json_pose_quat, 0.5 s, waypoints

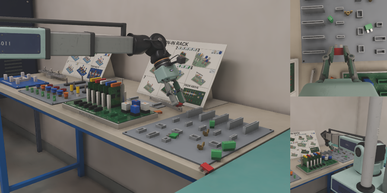R 733 -323 80, 0 -54 -84, -100 0 0, 28. Base. Camera -149 -1077 390, 67 70 -25, 73 -69 0
{"arm": {"position": [0.733, -0.323, 0.080], "rotation": [0.199, 0.677, -0.680, 0.199], "gripper": 0.028}, "base": [0.000, 0.000, 0.000]}

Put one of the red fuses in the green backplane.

{"arm": {"position": [0.660, -0.215, 0.102], "rotation": [-0.021, 0.705, -0.709, -0.019], "gripper": 0.018}}
